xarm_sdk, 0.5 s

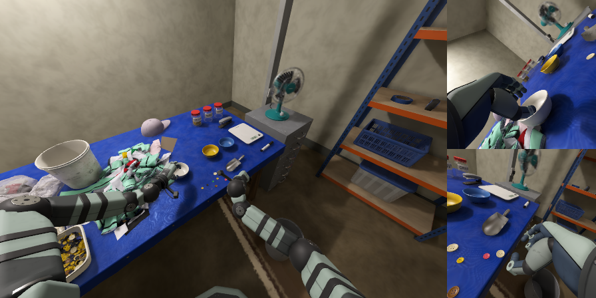R 609 0 811, 42 34 -84, 72 -69 8, 18, tips 14 18 90, 14 60 92, 5 36 62, -8 34 55. L 595 294 839, 58 -6 -81, -81 7 -58, 30, tips 13 -18 104, 18 -60 105, 3 -60 105, -10 -61 102. Camera 138 12 1423, 74 8 -66, 11 -99 0
right.set_servo_cartesian([609.3, 0.1, 810.9, 174.4, -32.2, 49.5])
right.set_gripper_position(187)
right.move_thumb(14.2, 18.0, 90.1)
right.move_index(13.8, 60.3, 91.8)
right.move_middle(5.3, 36.3, 62.4)
right.move_ring(-8.3, 33.9, 55.5)
left.set_servo_cartesian([595.4, 294.2, 838.9, -144.6, -0.5, -95.0])
left.set_gripper_position(315)
left.move_thumb(12.8, -17.8, 104.4)
left.move_index(17.6, -60.2, 104.9)
left.move_middle(3.5, -60.4, 104.9)
left.move_ring(-10.4, -61.0, 102.2)

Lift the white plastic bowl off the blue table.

right.set_servo_cartesian([609.3, 0.0, 811.1, 174.4, -32.1, 49.5])
right.set_gripper_position(185)
right.move_thumb(14.3, 17.8, 90.2)
right.move_index(13.9, 59.9, 91.9)
right.move_middle(5.3, 36.6, 63.1)
right.move_ring(-8.6, 33.7, 56.0)
left.set_servo_cartesian([580.6, 302.5, 806.8, -144.7, -0.1, -94.5])
left.set_gripper_position(227)
left.move_thumb(13.0, -24.5, 103.5)
left.move_index(17.6, -56.6, 104.4)
left.move_middle(3.5, -57.4, 104.4)
left.move_ring(-10.4, -58.0, 102.2)
